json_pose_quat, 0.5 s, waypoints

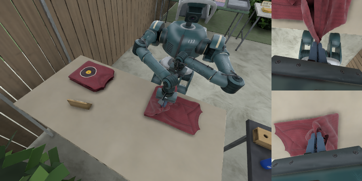R 511 59 994, -1 1 -100, 15 -99 -1, 4. L 236 52 994, -21 1 -98, -13 -99 2, 2. Base. Camera 991 106 1661, -57 -29 -77, -48 88 2
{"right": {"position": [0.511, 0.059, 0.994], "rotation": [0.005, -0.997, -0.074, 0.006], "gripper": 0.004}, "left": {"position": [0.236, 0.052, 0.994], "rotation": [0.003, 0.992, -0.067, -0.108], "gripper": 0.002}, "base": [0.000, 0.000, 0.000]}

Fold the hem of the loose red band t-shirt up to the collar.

{"right": {"position": [0.510, 0.059, 0.994], "gripper": 0.001}, "left": {"position": [0.236, 0.051, 0.994], "gripper": 0.000}, "base": [0.000, 0.003, 0.000]}
